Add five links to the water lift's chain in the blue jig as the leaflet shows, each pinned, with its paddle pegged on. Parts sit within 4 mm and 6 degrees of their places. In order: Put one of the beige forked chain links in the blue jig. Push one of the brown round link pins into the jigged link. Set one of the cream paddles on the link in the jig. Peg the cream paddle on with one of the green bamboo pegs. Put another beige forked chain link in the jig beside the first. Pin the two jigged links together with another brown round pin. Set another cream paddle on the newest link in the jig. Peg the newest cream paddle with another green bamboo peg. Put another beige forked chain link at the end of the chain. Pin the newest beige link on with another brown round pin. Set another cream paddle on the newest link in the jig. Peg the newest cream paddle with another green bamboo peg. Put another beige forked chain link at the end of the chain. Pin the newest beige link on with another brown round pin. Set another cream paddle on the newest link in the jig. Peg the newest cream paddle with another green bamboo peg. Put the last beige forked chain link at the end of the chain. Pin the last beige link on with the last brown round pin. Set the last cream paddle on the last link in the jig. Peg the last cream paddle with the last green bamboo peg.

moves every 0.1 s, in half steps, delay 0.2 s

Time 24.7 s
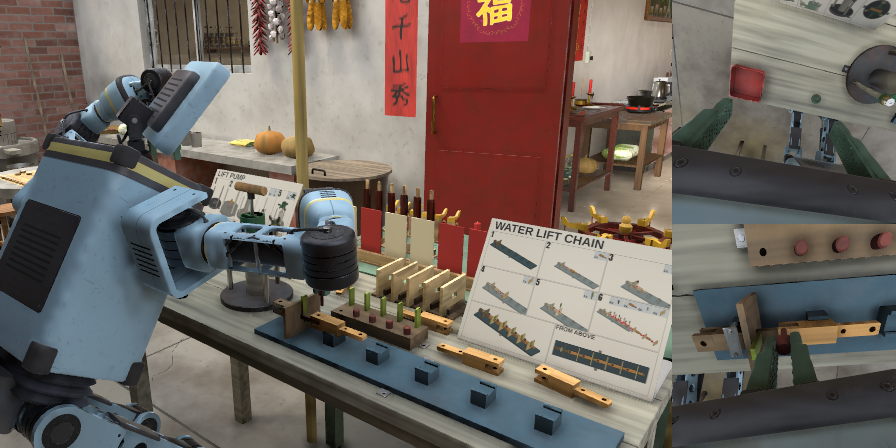C517 R488639560500600500583500444015e495589484 L373576670501600500577499436110e307558681

hold
R500500500
hold
R500502500
R502510500
R504516501
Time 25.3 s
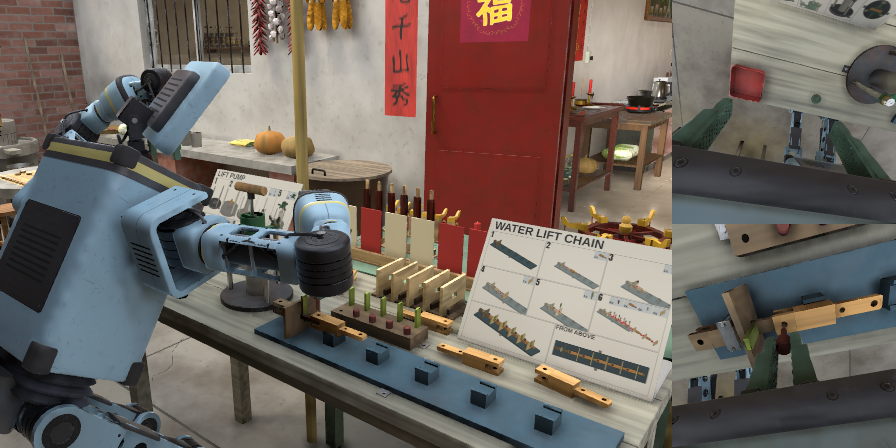C517 R486639557500600500576500435015e493590481 L373576670501600500577499436110e307558681

R504518501
R500518500
R498516502
R498512502
R498510502
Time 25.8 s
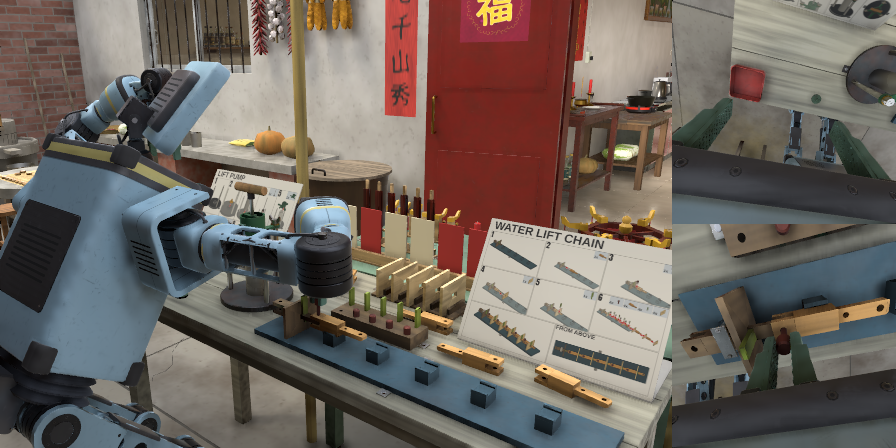C517 R487644557500600500576500436015e493590481 L373576670501600500577499436110e307558681

R500512502
R500516500
R500520500
R500520500
R500516500
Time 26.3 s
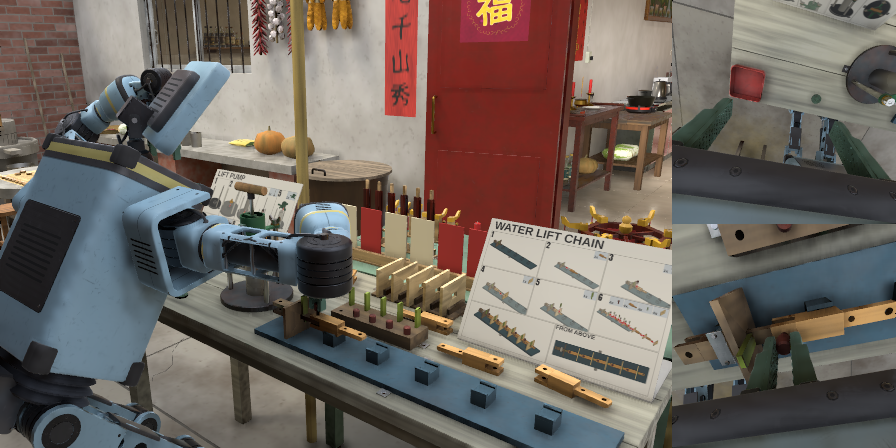C517 R486648557500600500576500436015e493591481 L373576670501600500577499436110e307558681

R500510500
hold
hold
R500502500500500500514
hold
hold
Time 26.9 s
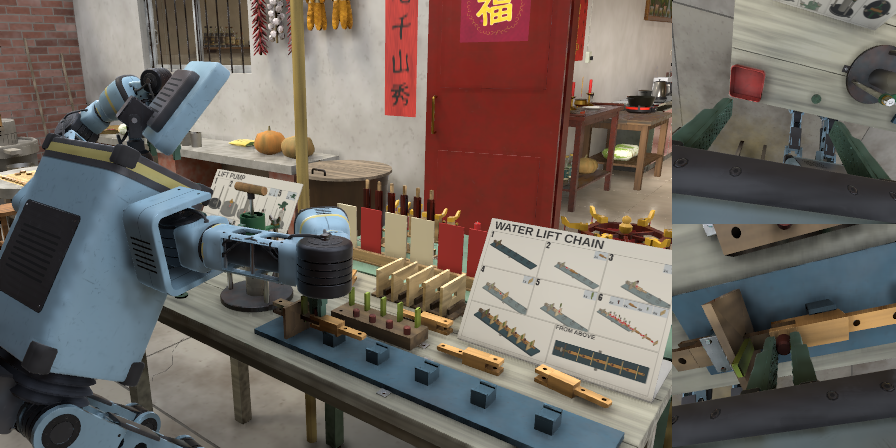C517 R486650558500600500576500436015e493591481 L373576670501600500577499436110e307558681

hold
hold
hold
R500482500
R503466505
R522458531e518482529
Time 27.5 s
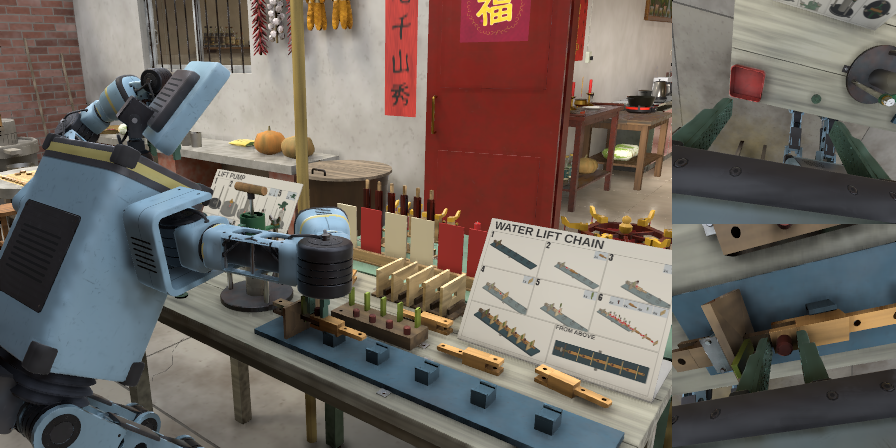C517 R486649558500600500576500436029e493591481 L373576670501600500577499436110e307558681

R542458560e532472559 Le498498500
R554470578e536470576
R559484585
R560492589
R562496589500502498500
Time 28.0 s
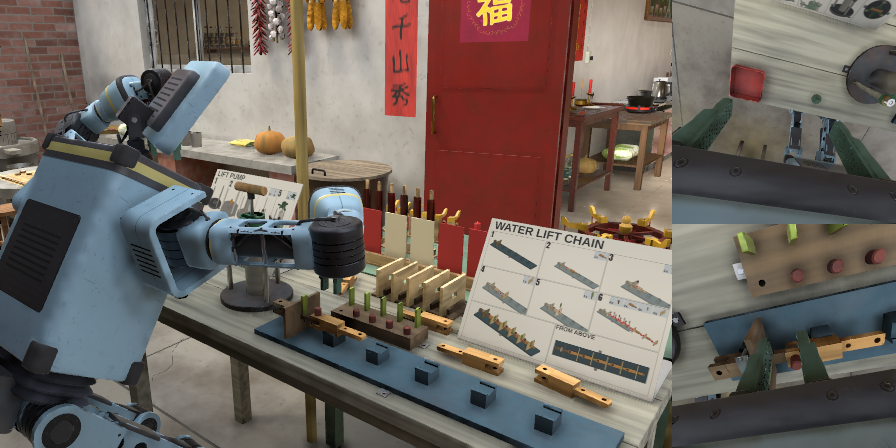C517 R496641571500600500577500436029e499586492 L373576670501600500577499436110e307557681

R563498587e518486587
R562500589e512484587
R562500589
R562500589502500498503
R562500589
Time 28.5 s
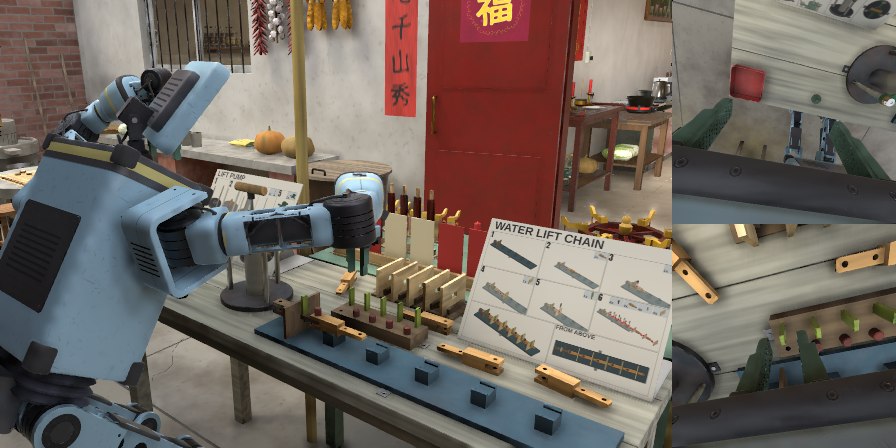C517 R515640599500600499576500435029e505581523 L373576670501600500577500436110e307558681

R561502587
R557502581e484500603
R554500574
R544500561
R530504543
